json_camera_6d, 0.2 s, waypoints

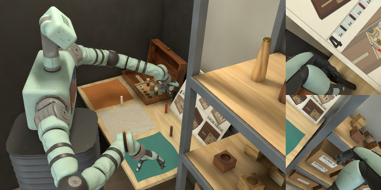R 28 296 1320, -1 81 59, 97 -13 19, 81, tips 13 -10 103, 18 89 104, 3 90 105. L 189 -2 1970, 0 81 59, -92 22 -31, 15, tips 13 -25 105, 18 -51 106, 4 -53 106. Base. Camera 1218, 0 -81 -59
{"right": {"position": [0.028, 0.296, 1.320], "rotation": [-0.232, -0.574, 0.785, 0.973, -0.132, 0.190], "gripper": 0.081, "thumb": [0.013, -0.010, 0.103], "index": [0.018, 0.089, 0.104], "middle": [0.003, 0.090, 0.105]}, "left": {"position": [0.189, -0.002, 1.970], "rotation": [0.381, 0.544, -0.748, -0.925, 0.221, -0.310], "gripper": 0.015, "thumb": [0.013, -0.025, 0.105], "index": [0.018, -0.051, 0.106], "middle": [0.004, -0.053, 0.106]}, "base": [0.000, 0.000, 0.000]}

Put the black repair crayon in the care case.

{"right": {"position": [0.028, 0.296, 1.321], "rotation": [-0.232, -0.574, 0.786, 0.973, -0.135, 0.189], "gripper": 0.081, "thumb": [0.013, -0.010, 0.103], "index": [0.018, 0.089, 0.104], "middle": [0.003, 0.090, 0.105]}, "left": {"position": [0.190, -0.002, 1.970], "rotation": [0.381, 0.544, -0.748, -0.925, 0.220, -0.311], "gripper": 0.005, "thumb": [0.013, -0.030, 0.105], "index": [0.018, -0.045, 0.106], "middle": [0.004, -0.047, 0.106]}, "base": [0.000, 0.000, 0.000]}
